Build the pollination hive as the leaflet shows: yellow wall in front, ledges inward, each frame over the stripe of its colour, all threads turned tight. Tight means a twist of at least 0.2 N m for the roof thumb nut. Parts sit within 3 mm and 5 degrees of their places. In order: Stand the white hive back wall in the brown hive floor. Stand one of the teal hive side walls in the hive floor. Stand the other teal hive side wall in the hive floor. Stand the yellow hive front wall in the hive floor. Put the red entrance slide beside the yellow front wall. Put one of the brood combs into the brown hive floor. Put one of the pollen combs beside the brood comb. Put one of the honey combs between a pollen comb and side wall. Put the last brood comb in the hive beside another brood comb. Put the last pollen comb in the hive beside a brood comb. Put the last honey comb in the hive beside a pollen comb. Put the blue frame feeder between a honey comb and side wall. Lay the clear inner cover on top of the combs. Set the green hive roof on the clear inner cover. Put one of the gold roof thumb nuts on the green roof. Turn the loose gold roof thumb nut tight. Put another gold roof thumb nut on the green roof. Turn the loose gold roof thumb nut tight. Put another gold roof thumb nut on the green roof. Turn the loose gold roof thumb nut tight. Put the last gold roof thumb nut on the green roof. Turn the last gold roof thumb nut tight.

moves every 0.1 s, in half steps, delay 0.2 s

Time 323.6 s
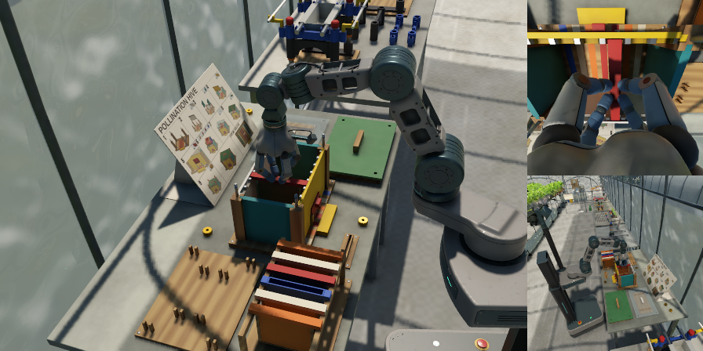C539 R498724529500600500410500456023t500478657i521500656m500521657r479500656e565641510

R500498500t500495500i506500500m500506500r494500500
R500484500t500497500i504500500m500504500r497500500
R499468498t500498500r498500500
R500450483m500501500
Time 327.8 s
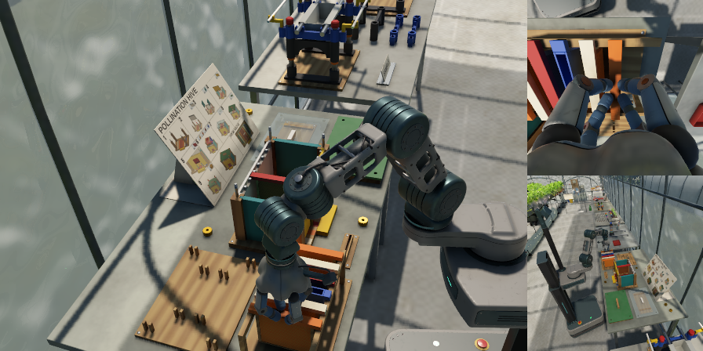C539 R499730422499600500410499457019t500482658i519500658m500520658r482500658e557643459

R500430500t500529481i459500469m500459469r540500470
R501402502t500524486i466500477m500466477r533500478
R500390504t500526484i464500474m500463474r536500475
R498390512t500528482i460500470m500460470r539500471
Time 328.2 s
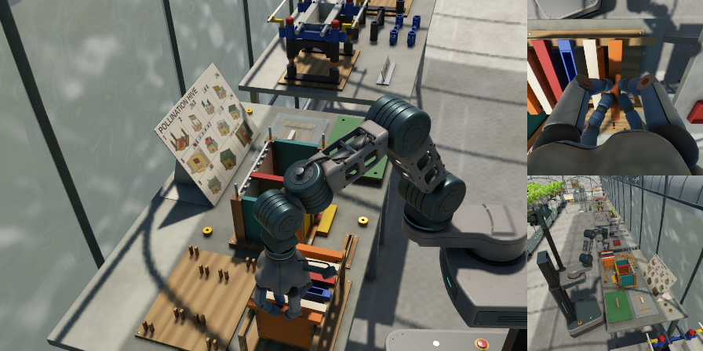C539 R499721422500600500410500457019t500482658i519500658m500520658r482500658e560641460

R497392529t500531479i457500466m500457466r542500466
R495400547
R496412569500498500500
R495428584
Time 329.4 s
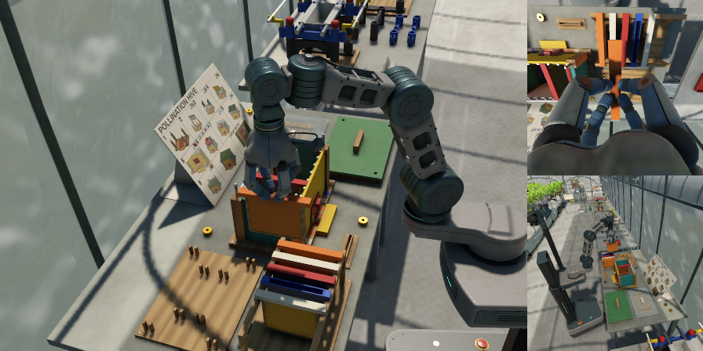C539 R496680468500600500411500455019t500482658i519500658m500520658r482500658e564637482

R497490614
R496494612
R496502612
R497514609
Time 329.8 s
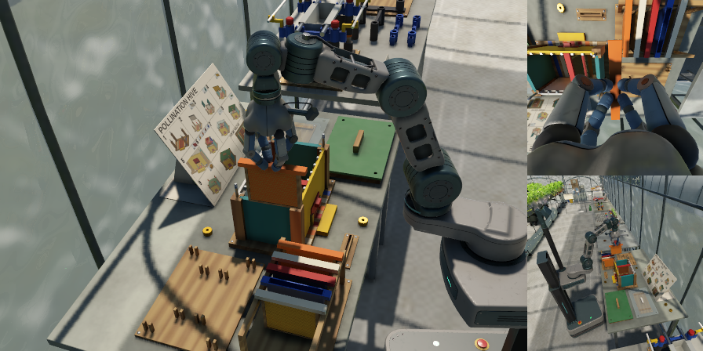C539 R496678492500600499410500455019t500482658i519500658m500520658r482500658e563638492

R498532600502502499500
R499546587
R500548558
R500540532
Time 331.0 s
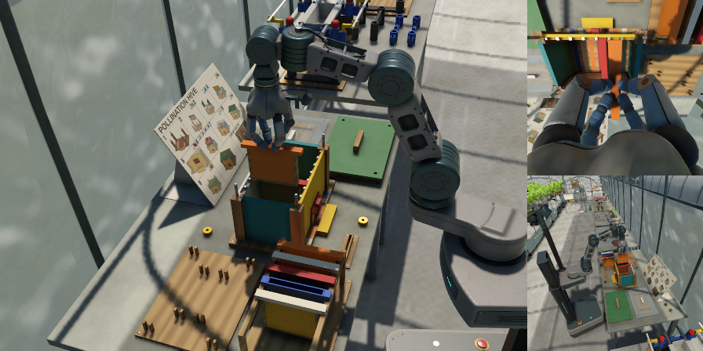C539 R495692521500600500410500456019t500482658i519500658m500520658r482500658e564640504

R502580499
R502582499
R502578499
R500570500
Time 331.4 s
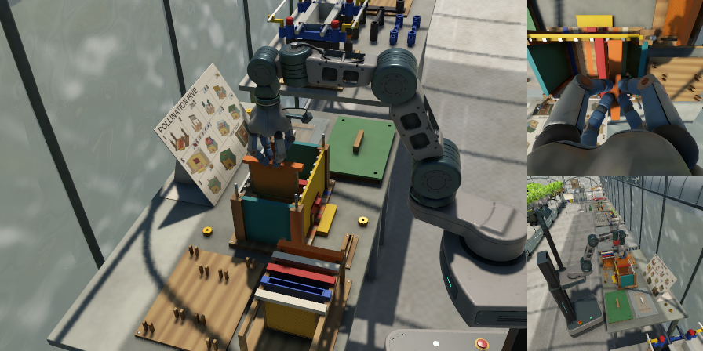C539 R495707521501600500410501456019t500482658i519500658m500520658r482500658e565640504

R500552500
R500536500r542500467
R502524499t500522486i467500477m500466477r532500478
R500516500t500506495i488500492m500487492r511500492
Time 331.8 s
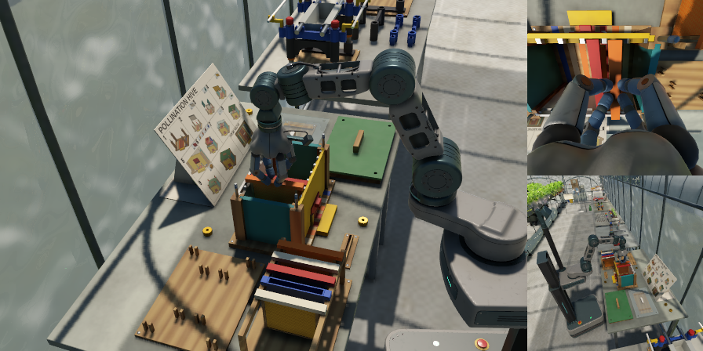C539 R495721521501600500410501456019t500482658i519500658m500520658r482500658e564641505

R500508500t500495499i504500499m500504499r495500499
Rt500493500i506500499m500506499r492500500
Rt500492501i507500500m500507500r491500501
Rt500495501r494500501
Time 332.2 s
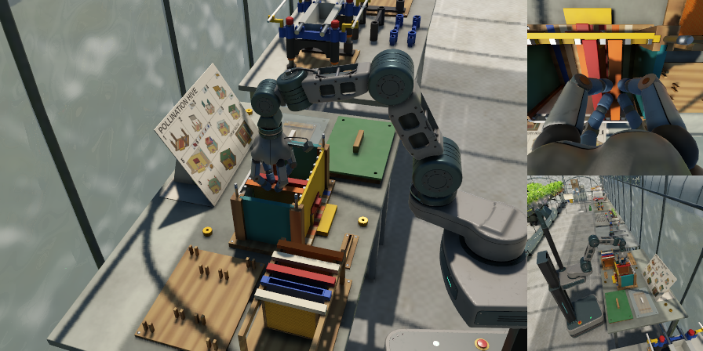C539 R495724521500600500410500456021t500480656i520500657m500520657r480500656e563641505

R500498500t500495500i506500500m500506500r495500500
R500482500i504500500m500504500r495500500
R501464497t500496500m500502500
R504444477t500499500r499500500e515492494
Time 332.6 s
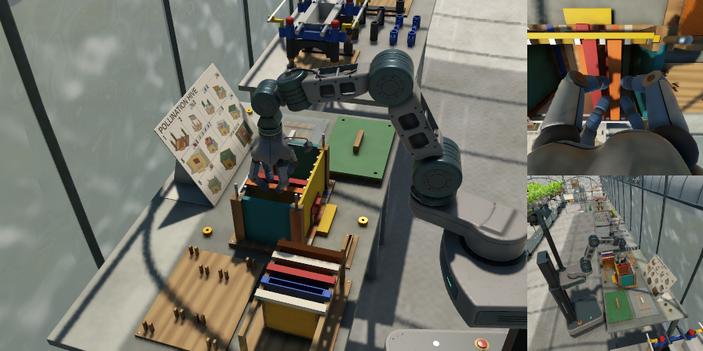C539 R495723521500600500410501456036t500473657i528500657m500528657r473500657e563641505

R502436452
R506446424500498500500t500501500
R506464403
R507482389
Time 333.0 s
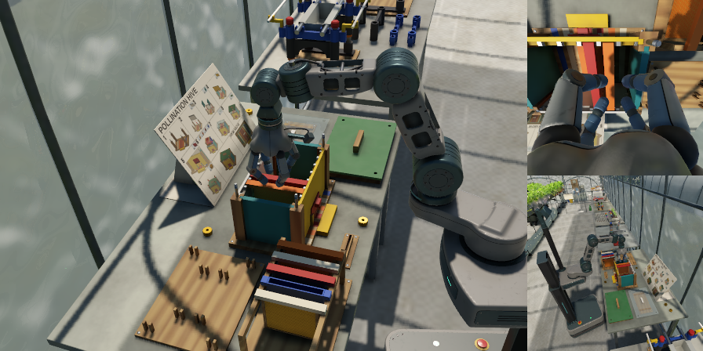C539 R496712514500600500410500456040t500470657i529500657m500529657r471500657e567638501

R507496389
R509510390
R509520390
R510526392
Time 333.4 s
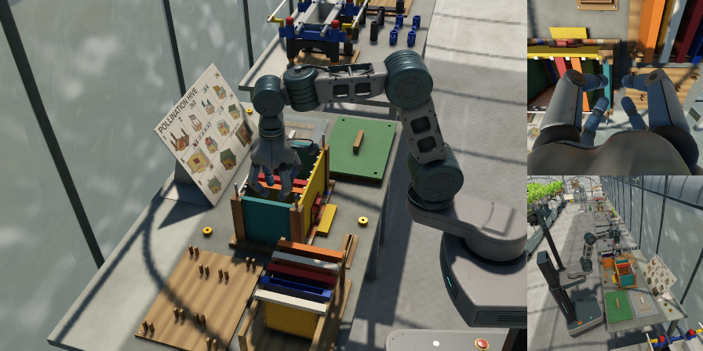C539 R497709491500600501410500456039t500471657i529500657m500529657r471500657e569636492

R510528392
R510526392
R510526392
R508528393
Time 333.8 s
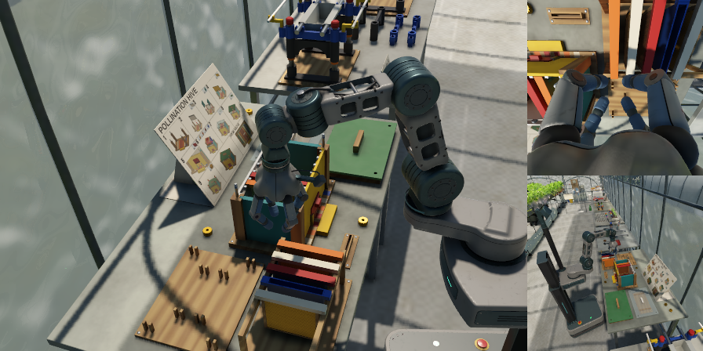C539 R499714468500600501410501456039t500471657i529500657m500529657r471500657e568636483

R508530393498502501500
R509530395
R510528403
R507526428
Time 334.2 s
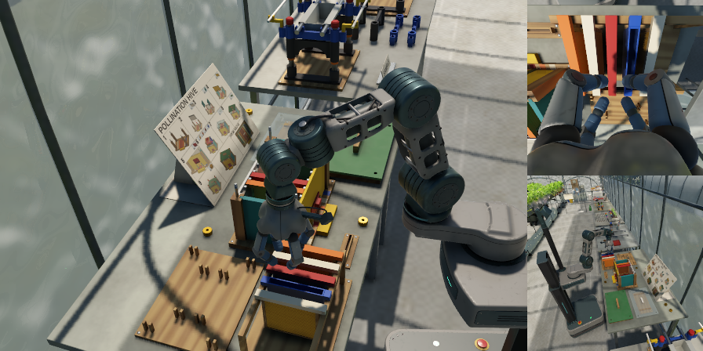C539 R501720445500600500410500456039t500471657i529500657m500529657r471500657e564637472

R503520454
R502510478
hold
hold
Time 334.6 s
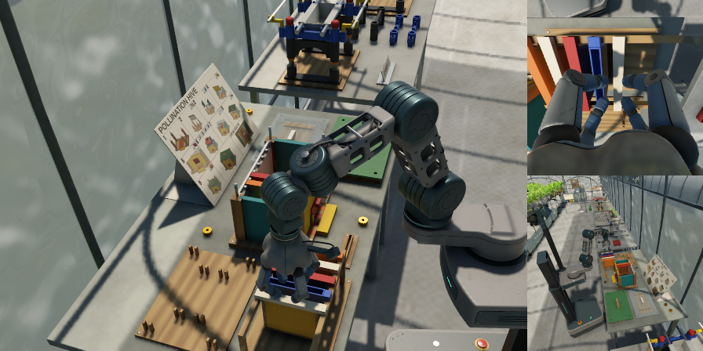C539 R502725431500600500410500457039t500471657i529500657m500529657r471500657e562639465

hold
hold
hold
R500512500
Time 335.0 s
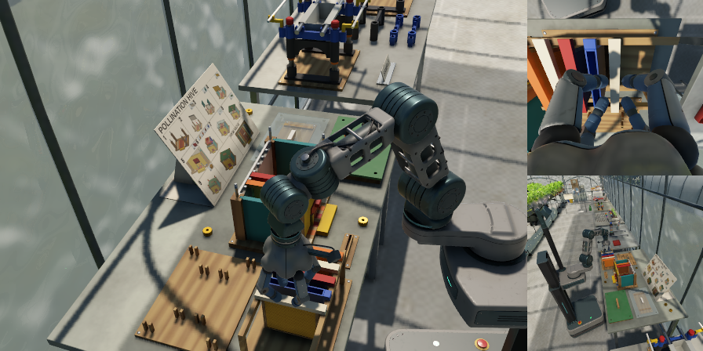C539 R502725431500600500410500456039t500471657i529500657m500529657r471500657e562639465

R502524499t500506500i495500500m500494500r505500500
R503530501t500512500i489500500m500488500r511500500
R503528501t500512500i489500500m500488500r512500500
R503518501t500512500i488500500m500488500r512500500
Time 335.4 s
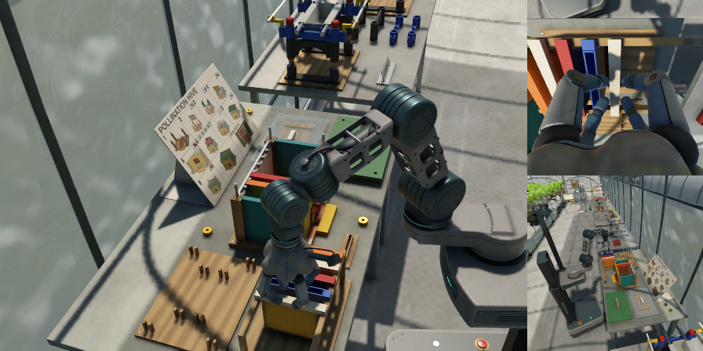C539 R503729431500600500410500456029t500476658i526500657m500524658r475500657e561639465

Rt500505500i493500500m500494500r505500500
Rm500493499r506500500
Rt500509496i490500495m500488494r510500495
R500508500t500520489i474500484m500472483r526500484
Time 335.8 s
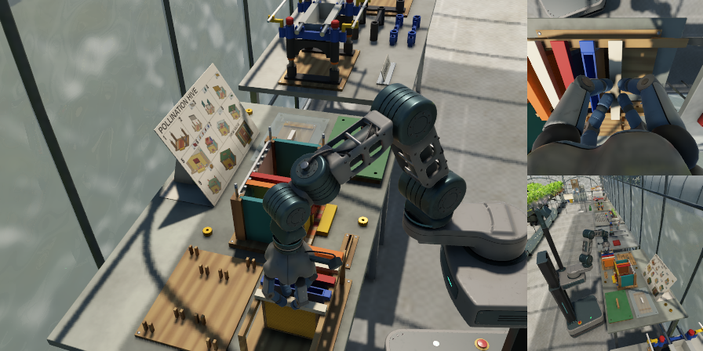C539 R503730431499600500410499456019t500482659i520500659m500519659r482500659e561639465

R500492500t500529481i461500471m500459470r539500471
R500470500t500530480i459500469m500457468r541500469
R500432500t500531479i458500467m500456466r542500467
R500404500t500532478i457500466m500455464r543500466
R498392505r543500465
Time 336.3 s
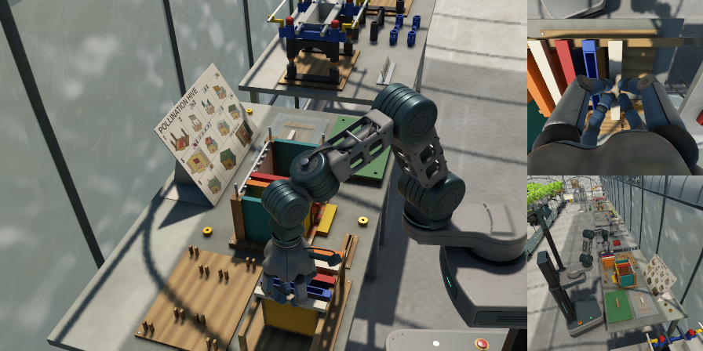C539 R503724431500600500410500456018t500482659i519500659m500519659r482500658e563638466

R498390512500498500500
R498392527500496500500
R495398541502494499500
R491410562502492499500e495502526
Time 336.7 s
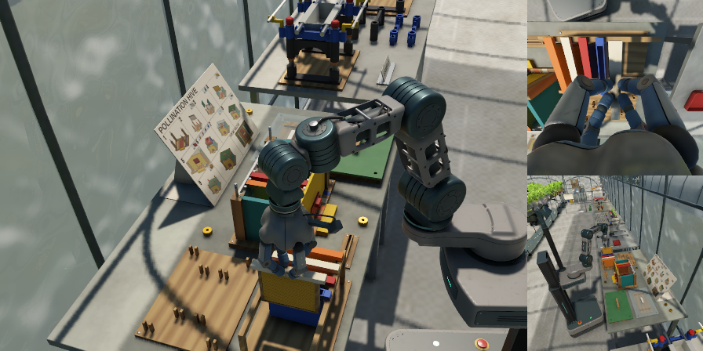C539 R503701434499600500411499455018t500482659i519500659m500519659r482500658e567636468

R490422577500490500500
R489438595500490500500
R489452600500488500500
R487468605502486499500
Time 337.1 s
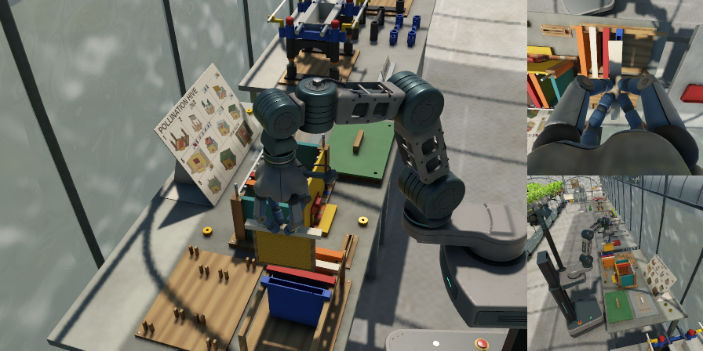C539 R501684449500600500414499449018t500482659i519500659m500519659r482500658e566637474

R486478609502486499500
R487482611500488500500
R487484611500488500500
R487486611502490499500
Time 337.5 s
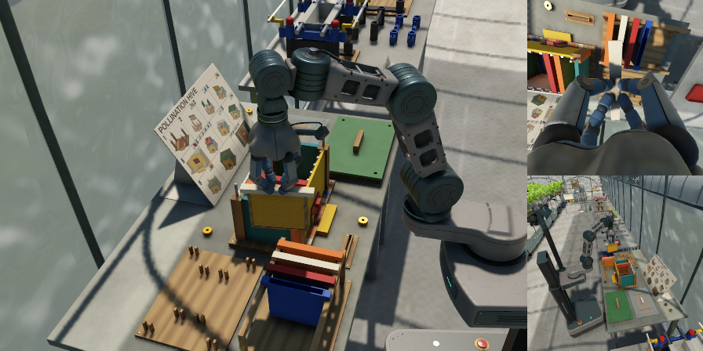C539 R498678472500600500419500441018t500482659i519500659m500519659r482500658e565637483

R485492612502492499500
R486502609500500500500
R485516606501512502500
R485538595501526502500
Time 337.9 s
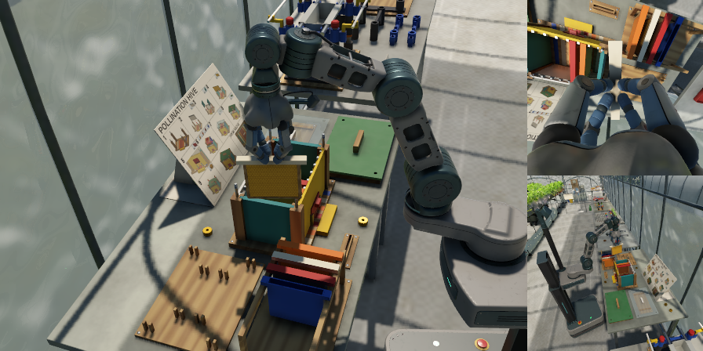C539 R495677496500600499422500437018t500482659i519500659m500519659r482500658e561639492

R486556577502534499500
R491556547502528499500
R496544521501516502500
R500524504501508502500
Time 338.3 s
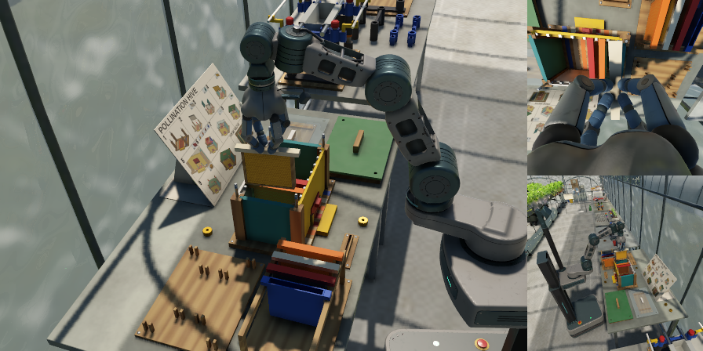C539 R492687512501600500412500453018t500482659i519500659m500519659r482500658e560641499

hold
hold
hold
hold
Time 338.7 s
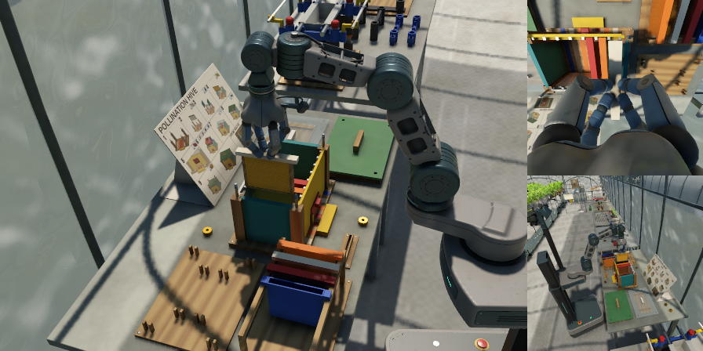C539 R492690513500600500410500457018t500482659i519500659m500519659r482500658e562640499

hold
R500514500
R500530500
R500552500
R500570500
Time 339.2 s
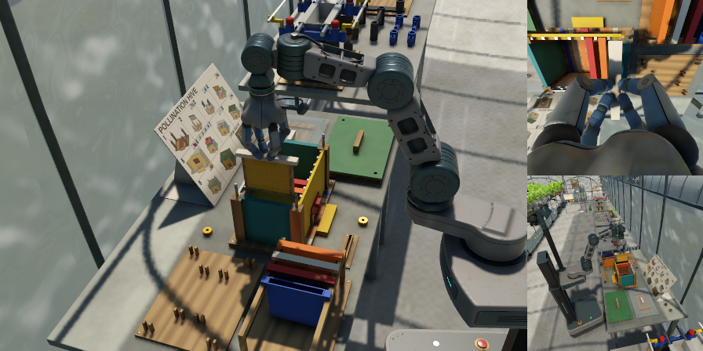C539 R492693513500600500410500456018t500482659i519500659m500519659r482500658e562640500

R501580502
R500582500e503502512
R502578499
R503572501
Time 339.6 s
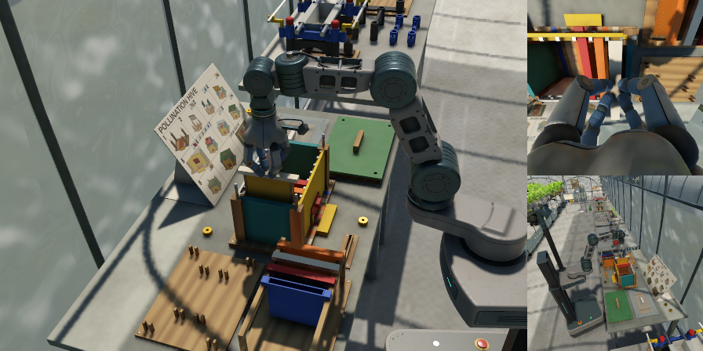C539 R492709513500600500410500456018t500482659i519500659m500519659r482500658e563640501

R502554499
R499536498m500455465r543500466
R500522500t500523485i466500476m500465475r533500476
R500524500t500506494i487500491m500487491r512500492
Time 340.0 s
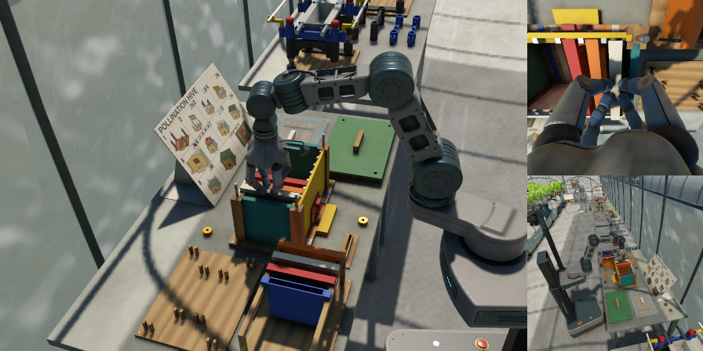C539 R492721513499600501410499456018t500482659i520500659m500519659r482500658e563640502

R500520500t500494499i504500498m500504498r495500499
Rt500492500i506500499m500506499r492500500
R500502500499500498500t500491501i507500500m500507500r491500500
Rt500496501i507500501m500507501r492500501
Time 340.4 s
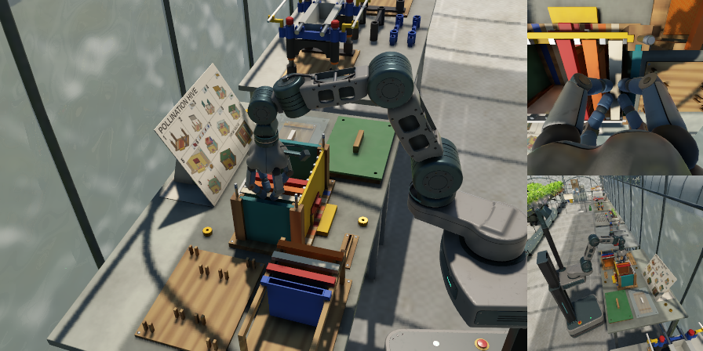C539 R492724513499600500410500456024t500478657i521500656m500521657r479500657e562641502

Ri503500501m500503500r498500500
R500496500t500495501i507500502m500507501r494500501
R500482500t500494501i507500502m500508501r494500501
R501462497t500494500i508500501r494500501
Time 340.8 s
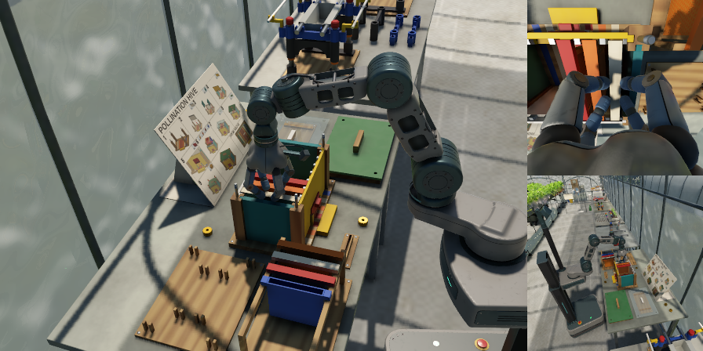C539 R492724513500600500410500456032t500474657i525500657m500526657r474500657e561641502

R506440478t500498500i503500500m500502500r498500500
R513430452t500501500i499500500m500499500r501500500
R520442423t500502500m500498500
R525464403i498500500m500498500
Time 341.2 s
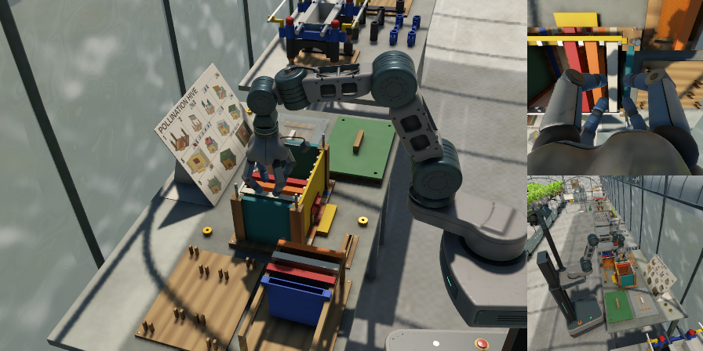C539 R494713508500600500410500456043t500470658i531500658m500531658r469500658e565639499

R529488395
R529504391
R529516391
R529522391
